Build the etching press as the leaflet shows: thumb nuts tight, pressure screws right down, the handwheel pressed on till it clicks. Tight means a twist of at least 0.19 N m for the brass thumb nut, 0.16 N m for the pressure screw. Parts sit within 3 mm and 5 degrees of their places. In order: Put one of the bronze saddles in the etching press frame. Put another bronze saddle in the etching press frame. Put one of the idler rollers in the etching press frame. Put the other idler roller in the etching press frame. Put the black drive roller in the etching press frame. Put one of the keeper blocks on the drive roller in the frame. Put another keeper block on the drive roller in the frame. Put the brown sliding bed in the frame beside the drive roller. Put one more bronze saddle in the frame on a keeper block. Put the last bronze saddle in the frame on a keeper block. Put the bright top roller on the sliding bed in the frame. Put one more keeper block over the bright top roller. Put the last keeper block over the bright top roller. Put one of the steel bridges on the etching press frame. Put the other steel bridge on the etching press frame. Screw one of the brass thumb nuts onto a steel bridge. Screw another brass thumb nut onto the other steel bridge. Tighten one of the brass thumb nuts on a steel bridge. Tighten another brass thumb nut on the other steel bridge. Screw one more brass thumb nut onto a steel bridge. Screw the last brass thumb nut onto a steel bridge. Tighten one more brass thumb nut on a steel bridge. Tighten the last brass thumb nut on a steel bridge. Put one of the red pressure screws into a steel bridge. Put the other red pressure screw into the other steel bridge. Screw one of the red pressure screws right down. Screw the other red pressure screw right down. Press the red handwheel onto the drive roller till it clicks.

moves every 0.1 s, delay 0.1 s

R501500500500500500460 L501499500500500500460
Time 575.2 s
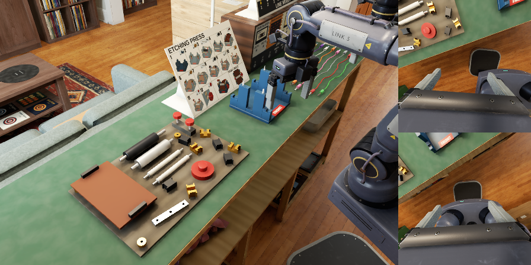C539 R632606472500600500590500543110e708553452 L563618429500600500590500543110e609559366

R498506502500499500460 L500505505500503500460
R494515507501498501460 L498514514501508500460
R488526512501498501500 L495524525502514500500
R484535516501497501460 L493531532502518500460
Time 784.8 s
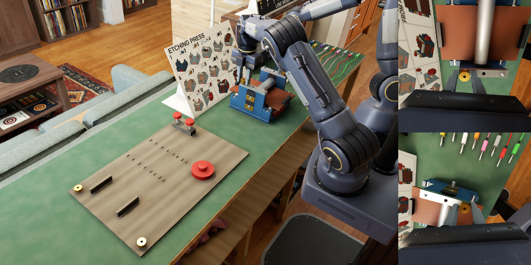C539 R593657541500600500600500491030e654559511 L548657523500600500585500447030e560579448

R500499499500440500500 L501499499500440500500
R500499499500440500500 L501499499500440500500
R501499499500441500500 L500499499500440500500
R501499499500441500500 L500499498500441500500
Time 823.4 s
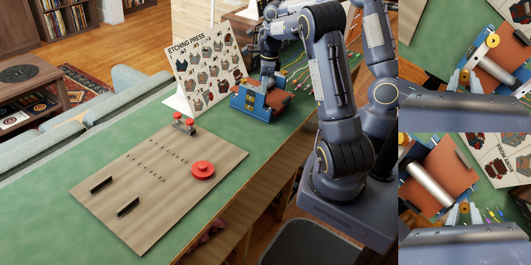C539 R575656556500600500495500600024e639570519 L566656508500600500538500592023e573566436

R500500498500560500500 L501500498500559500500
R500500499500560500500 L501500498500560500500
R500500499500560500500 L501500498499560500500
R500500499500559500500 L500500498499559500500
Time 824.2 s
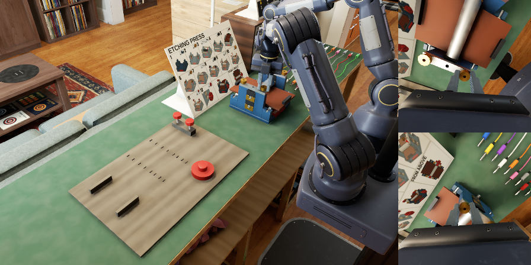C539 R575656556500600500599500484024e632567510 L566656508500600500583500444023e559572434

R500500499500558499500 L500500498500559500500
R500500499500559499500 L500500498500559500500
R500500498500561500500 L500500498500560500500
R500500498500560500500 L500500498500560500500
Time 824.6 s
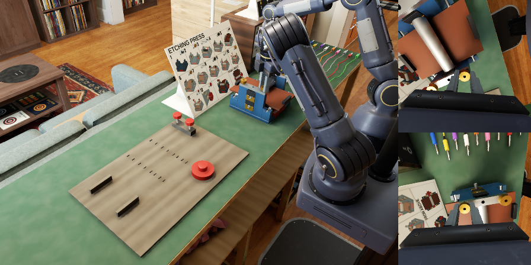C539 R575656556500600500551500414024e627567505 L566657508500600500510500401023e553575434

R500500498500559500500 L500500498500560500500e483514501
R500500498500555500500 L500500498500555500500
R500500498500536500500 L500500499500536500500
R500500498500513500500
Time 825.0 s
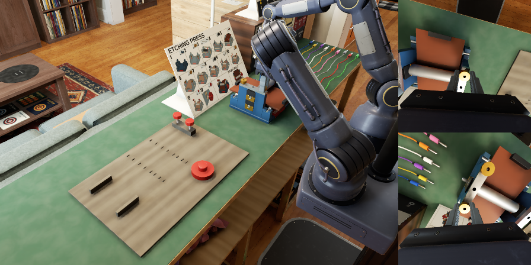C539 R575656556500600500472500404024e623567501 L566657508500600500434500425023e548580434

L500500499500502500500
hold
hold
R500500498500499500514 L500500499500500500514
R500500498500499500506 L500500499500500500507
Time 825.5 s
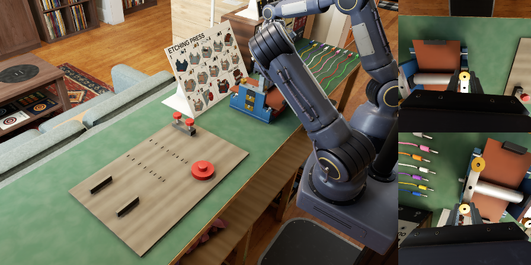C539 R575656556500600500467500406024e623567501 L566657508500600500431500428023e548580434

hold
hold
R501499499500495500500 L501499498500496500500
R501499499500475500500 L501499498500475500500
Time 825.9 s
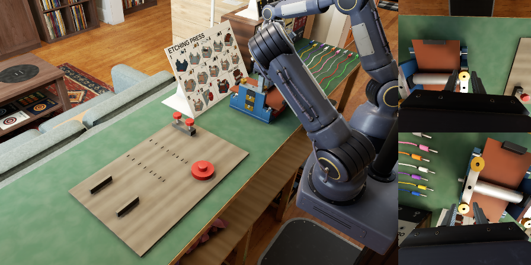C539 R575657555500600500470500405030e623567501 L565657508500600500432500426030e548580434

R501499500500453500500 L501499499500453500500
R501499500500442500500 L501499500500442501500
R501499499500442500500 L500499500500442501500
R500499499500441500500 L500499499500441500500
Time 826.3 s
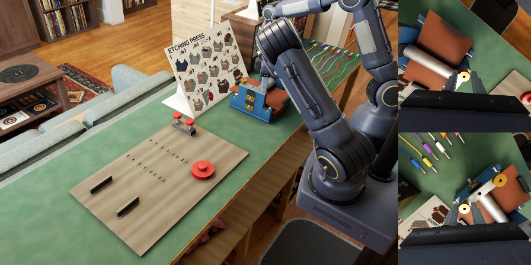C539 R575657555500600500545500411030e627567506 L566657508500600500503500400030e553575434

R500499499500441500500 L500499498500441500500
R501499499500441500500 L501499499500440500500
R501499499500441500500 L501499499500441500500
R501499499500441500500 L501499499500441500500
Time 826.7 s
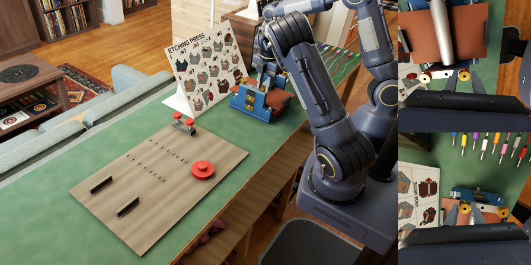C539 R575657556501600500598499478030e632567511 L566657508500600500579500439030e560571434

R500499499500441500500 L500499499500441500500
R500499499500440500500 L500499499500441500500
R500499499500440500500 L500500499500440500500
R501499499500440500500 L501500499500440500500
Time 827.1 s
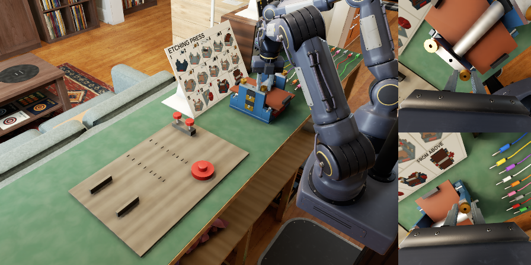C539 R575656556500600500579500561030e636569515 L565657508500600500598500522030e567569435

R501500498500440500500 L501499499500440500500
R500500498500440500500 L501499499500441500500
R500499499500441500500 L500499499500442500500
R500499499500440500500 L500500498500440500500
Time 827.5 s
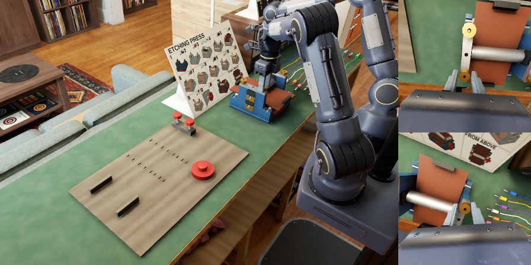C539 R575657555500600500503500600030e639570519 L566657508500600500546500589030e574567437

R500499499500440500500 L500499498500440501500e514498504
R501499499500440500500 L501499499500440501500
R501499499500442500500 L500499499500441500500
R500500499500441500500 L500500499500440500500
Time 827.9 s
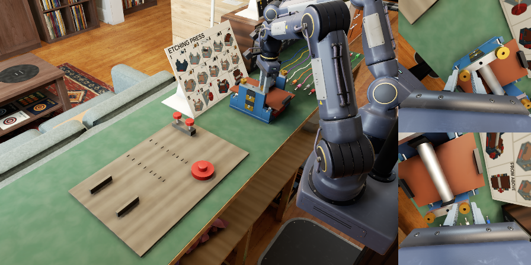C539 R575657556500600500424500565030e642572524 L566657508500600500459500591030e581565438

R500500498500441500500 L500500499500441500500
R500499498500440500500 L500499499501440500500
R500499499500445500470 L500499498501445501469
R500499499500465501500 L501499498500465500500
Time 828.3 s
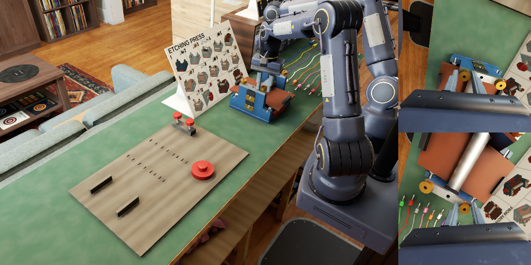C539 R575657556500600500401500485030e644575527 L565657508500600500404500528030e589565440

R501499499500487501500 L501500499500488500500
R500499498
hold
hold
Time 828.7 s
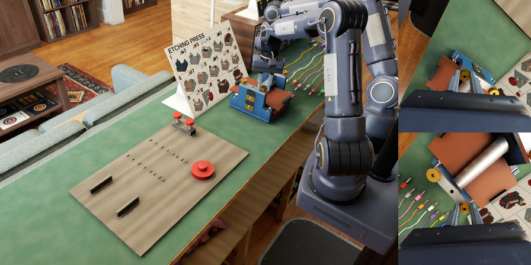C539 R575657556500600500403500474024e645575528 L566657508500600500402500517022e590565441

R500499498500505500500 L500499498500504500500
R500499498500525500500 L500500498500524500500
R500499498500546500500 L500500498500547500500
R500499498500557500500 L500500498500558500500
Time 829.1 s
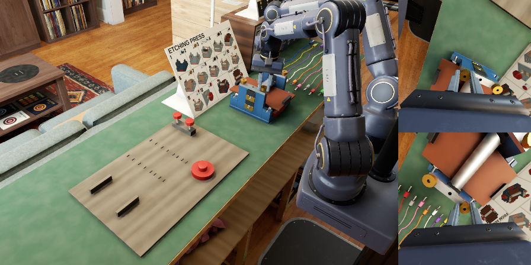C539 R575657556500600500400500509023e644574526 L566657508500600500413500550022e587565440

R500499499500560500500 L500500498500560500500
R500499499500560499500 L500500498500559500500
R500499499500559499500 L500500498500559500500
R500499499500559500500 L500500498500559500500
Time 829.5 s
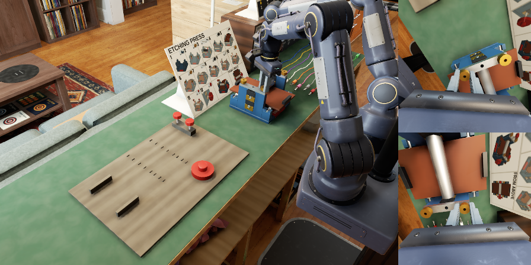C539 R575657556500600500444500583022e641571522 L566657508500600500485500599022e578566437

R500499499500559500500 L500500498500559500500
R500499499500559499500 L500500498500559500500
R500499498500560499500 L500500498500560500500
R500499498500560500500 L500500498500560500500
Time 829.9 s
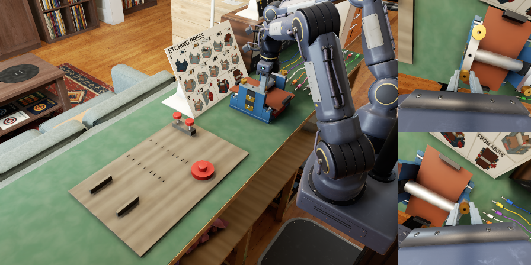C539 R575657556500600500528500596022e638570518 L566657508500600500566500575022e571567436

R500499498500560500500 L500500499500560500500
R500499498500559500500 L500500499500559500500
R500499498500559500500 L500500499500558500500
R500499498500561500500 L500500499500560500500
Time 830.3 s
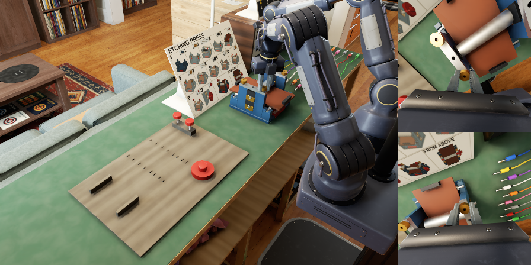C539 R575657556500600500592500540022e634568514 L566657508500600500600500497022e564569435

R500499498500560500500 L500500499500560500500
R500499498500558500500 L500500499500559500500
R500499498500560500500 L500500499500560500500
R500499498500561500500e490500492 L500500498500561500500
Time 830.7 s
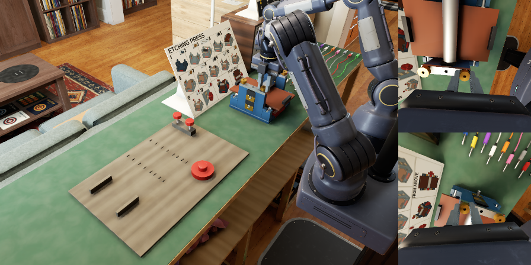C539 R575657556500600500589500454022e630567509 L566657508500600500561500421022e558573434

R500499498500560500500 L500500498500560500500
R500499498500560500500 L501500498500560500500
R500499498500559500500 L501500498500559500500
R500499498500560500500 L501500498500560500500
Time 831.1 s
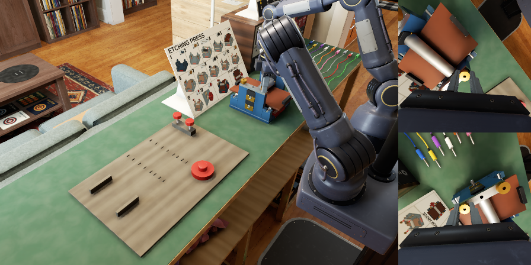C539 R575657556500600500520500402022e626567504 L566657508500600500478500403022e552577434

R499499498500556500500 L500500498500556500500
R499499498500536500500 L500500498500536500500
R499499498500513500500 L500500498500513500500
hold
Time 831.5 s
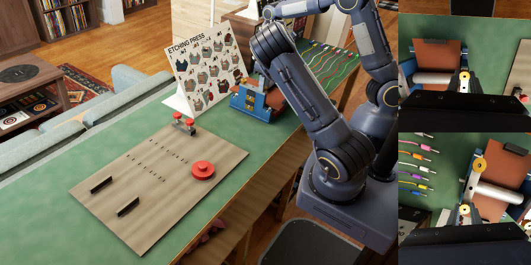C539 R575657556500600500467500406022e623567501 L566657508500600500431500428022e548579434

hold
R500499499500499500514 L500500498500500500514
R500499499500499500508 L500500498500500500508
hold
hold
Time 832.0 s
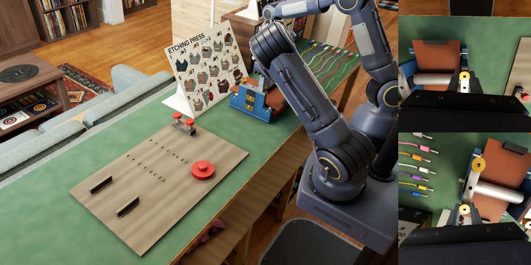C539 R575657556500600500467500406022e623567501 L566657508500600500430500428022e548579434

L501499499500499500500
hold
R501499499500496500500 L501499499500496500500
R500499499500475500500 L501500499500475500500
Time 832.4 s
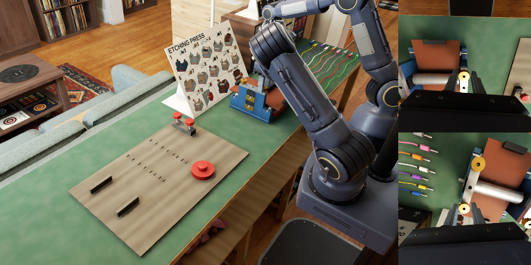C539 R575657556500600500468500405030e623567501 L565657508500600500431500427030e548579434

R500499499500453500500 L501500499500453500500e507494501
R501500499500443500500 L501499499500442500500
R501500499500441500500 L500499499500441500500
R501499499500441500500 L500499499500441500500
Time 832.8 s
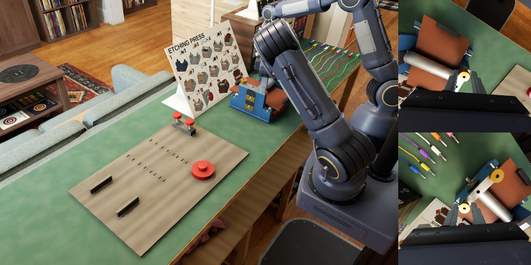C539 R575657555500600500534500406030e627567506 L566657508500600500492500400030e553576434

R501499499500440500500 L501499499500441500500
R501499499500440500500 L501499499500440500500
R501499499500441500500 L500499499500441500500
R500499499500440500500 L500499499500440501500
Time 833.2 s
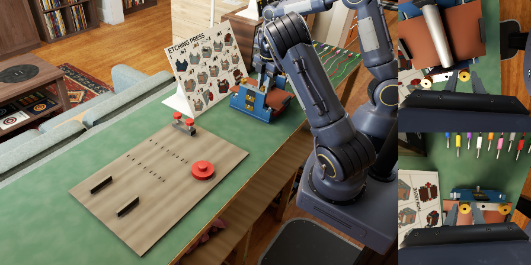C539 R575657556500600500594500467030e632567511 L566657508501600500572500430030e559572434

R500499499500441500500 L501500499500441500500
R501499499500441500500 L501499499500440500500
R501499499500440500500 L500499499500440500500
R500499499500440500500 L500499499500440500500
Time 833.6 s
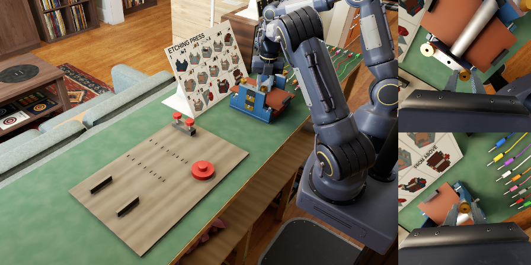C539 R575657556500600500586500551030e636568516 L566657508500600500599500511030e566568435

R500499499500440500500 L500500499500440500500
R501500499500440500500 L500499499500440500500
R501500499500441500500 L501499499500441500500
R500499498500441500500 L501499498500441500500
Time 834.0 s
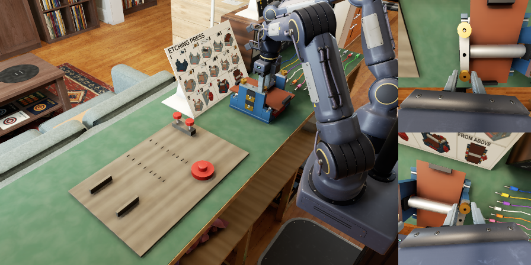C539 R575657556500600500515500599030e639570520 L566657508500600500555500584030e573566437

R500499498500440500500 L500500498500440500500
R500499499500441500500 L500499499500441500500
R500499499500440500500 L500499499500440500500
R500499499500440500500 L500499499500440501500
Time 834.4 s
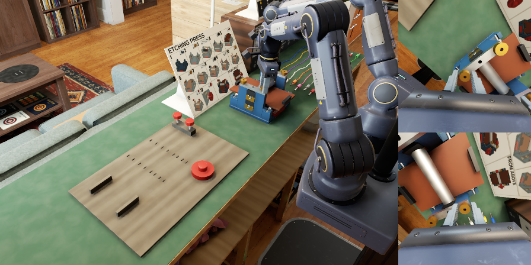C539 R575657556500600500432500574030e642572524 L566657508500600500470500595030e581565438

R500499499500440500500 L500500499500441501500
R501499499500439501500 L501500499500440500500e516501505
R501499498500446501470 L500499498500445500470
R500499498501465500500 L500499498500465500500
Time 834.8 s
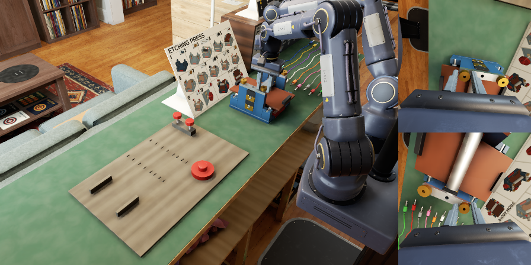C539 R575657556500600499400500495030e645575528 L566657508500600500407500537030e589565441

hold
hold
L500500499500500500500
hold
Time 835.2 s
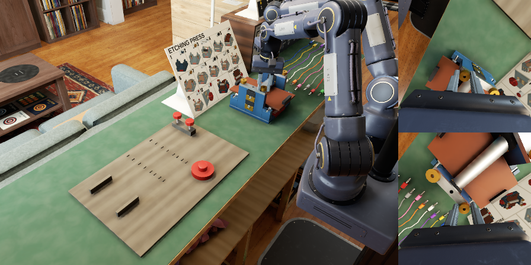C539 R575657556500600500403500474024e645575528 L566657508500600500402500518023e590566441

R500499499500504500500 L500499499501504500500
R500499499500524500500 L500500499501525500500
R500499498500547501500 L500500499500547500500
R500500498500558500500 L500500499500558500500
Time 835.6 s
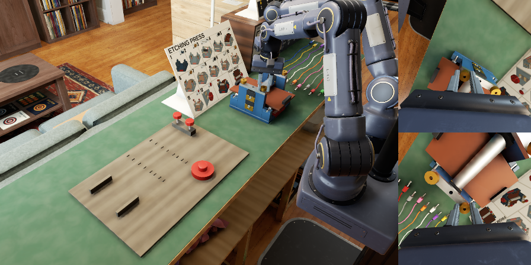C539 R575657556500600500400500499023e644574527 L566657508500600500409500541023e586565440

R500500499500559500500 L500500499500559500500
R500500499500560500500 L500500499500560500500
R500500499500559500500 L500500498500559500500
R500500499500559500500 L500500498500558499500
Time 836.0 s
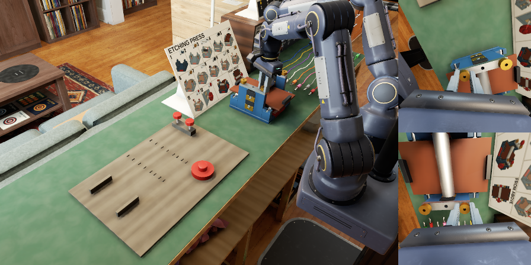C539 R575657556500600500435500576022e641572523 L566657508499600500474500597023e579566438

R500500499500559500500 L501500498500558499500
R500500499500559500500 L501500498500559500500
R500500499500560500500 L501500498500561500500
R500500498500560500500 L500500498500560500500
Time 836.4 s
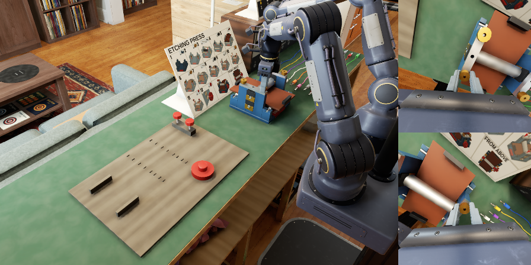C539 R575657556500600500518500598022e638570518 L566657508500600500557500582022e571567436

R500500498500559500500 L500500499500559500500
R500500498500559500500 L500500499500559500500
R500500498500559500500 L500500499500559500500
R500500498500559500500 L500500499500559500500
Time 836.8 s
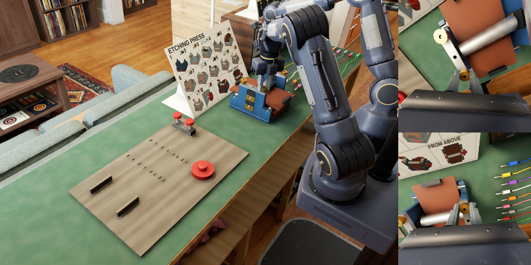C539 R575657556500600500588500548022e635568514 L566657508500600500600500507022e564569435

R500500498500559500500 L500500499500559500500
R500500498500560500500 L500500499500560500500
R500500498500560500500 L500500499500560500500
R500500498500560500500 L501500499500560500500
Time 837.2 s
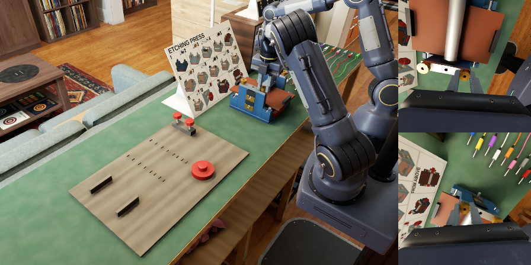C539 R575657556500600500593500464022e631567509 L566657508500600500569500428022e557573434

R500500498500560500500 L501500499500560500500
R500500498500560500500 L501500498500560500500
R499500498500558500500 L501500498500559500500
R499500498500559500500 L501500498500559500500e484514501
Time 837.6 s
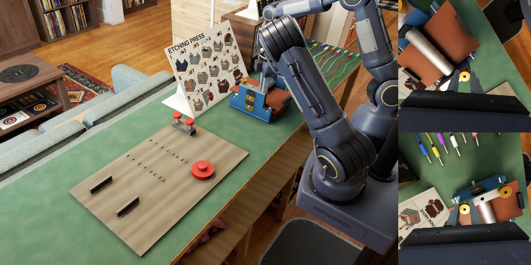C539 R575657556500600500531500405022e626567504 L566657508500600500488500401022e551577434

R499500498500555500500 L501500498500555500500
R499500498500535500500 L501500498500535500500
R499500499500513500500e498501501 L501500498500513500500
hold
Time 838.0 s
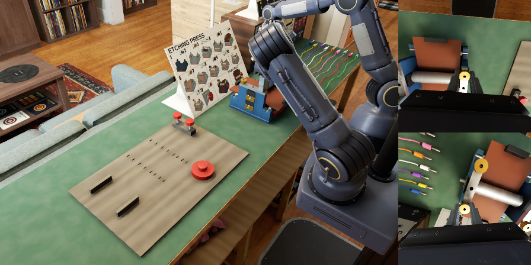C539 R575657556500600500468500405022e623567501 L566657508500600500431500427022e547580434

hold
R499500499500499501515 L501500498500500500514
R499500499500499501508 L500500498500500500508
hold
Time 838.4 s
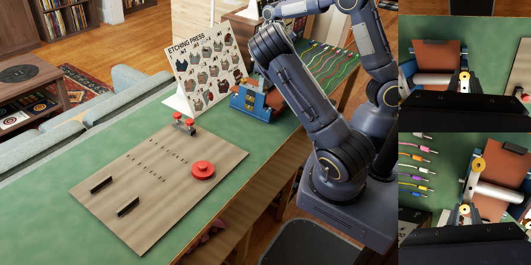C539 R575657556500600500467500406025e623567502 L566657508500600500430500428022e547580434

hold
L501499499500499500500
L501499499
R501499499500496500500 L501499499500496500500
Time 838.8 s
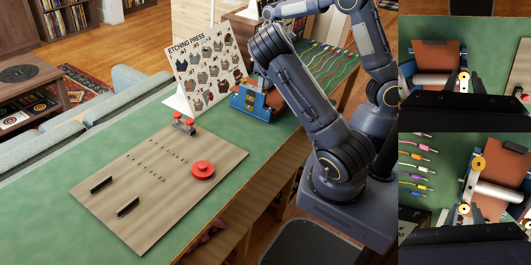C539 R575657556500600500468500405030e623567502 L566657508500600500431500428030e547580434

R501499499500476500500 L500500499500475500500
R501499499500453500500 L501500499500453500500
R501499499500443500500 L501499499500443500500
R501499499500441500500 L501499499500441500500
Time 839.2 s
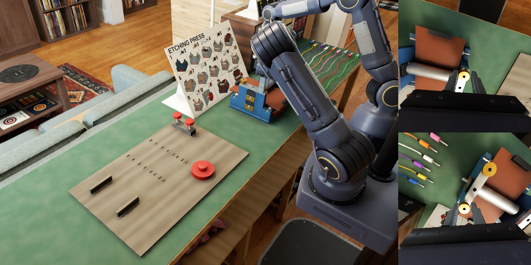C539 R575657555500600499514499401030e627567505 L566657508500600500471500404030e551577434

R500499499500441500500 L501499499500441500500
R500499499500441500500 L501499499500441500500
R501499499500441500500 L500499499500441500500
R501499499500441500500 L500499499500441500500
